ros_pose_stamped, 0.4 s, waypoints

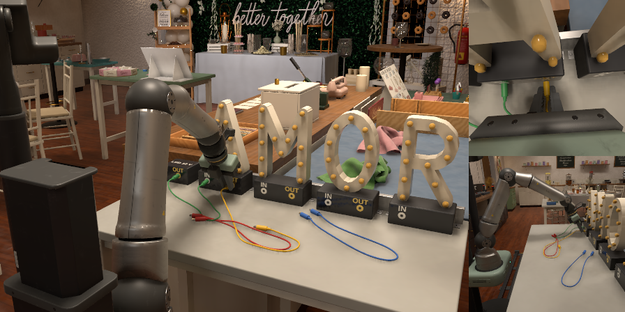R 626 139 840, 48 1 -88, 1 -100 0, 12. Base. Camera -549 -531 1353, 84 46 -30, 48 -88 -1
pose: {position: {x: 0.6264, y: 0.1391, z: 0.8398}, orientation: {x: -0.968, y: -0.004, z: -0.250, w: 0.003}}
gripper: {position: 0.0116}
base: {forward: 0.0000, left: 0.0000, turn_left: 0.000}

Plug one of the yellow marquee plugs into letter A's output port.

pose: {position: {x: 0.6380, y: 0.1387, z: 0.8397}, orientation: {x: -0.966, y: -0.003, z: -0.258, w: 0.003}}
gripper: {position: 0.0000}
